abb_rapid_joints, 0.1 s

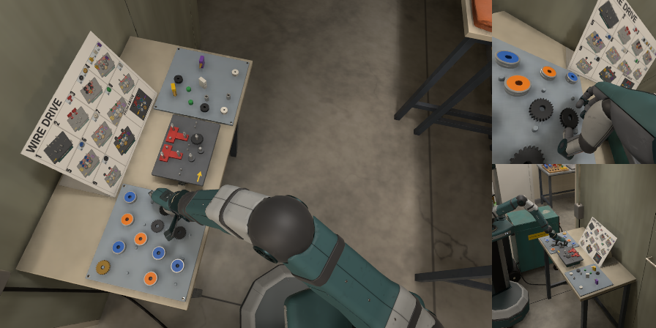R joints -56 56 95 -8 9, 392 530 870, -7 6 -100, 66 75 0, 30, tips 16 16 107, 16 78 108, 6 44 75. Torso joints 728. Base. Camera 138 330 1827, 39 -5 -92, -2 -100 5
MoveAbsJ [-56.1,56.4,94.6,-8.4,9.4], vmax, fine, tool0;
g_MoveTo 29.9;
Set_thumb [16.1,16.0,106.9];
Set_index [16.1,77.8,107.6];
Set_middle [6.2,43.9,74.7];
Set_torso [728.3];
Set_base [0.0,0.0,0.0];

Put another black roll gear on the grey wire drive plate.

MoveAbsJ [-56.4,58.2,93.1,-8.9,9.6], vmax, fine, tool0;
g_MoveTo 29.8;
Set_thumb [16.1,15.6,106.6];
Set_index [16.2,78.2,106.8];
Set_middle [6.2,43.8,75.5];
Set_base [-0.1,0.0,0.0];
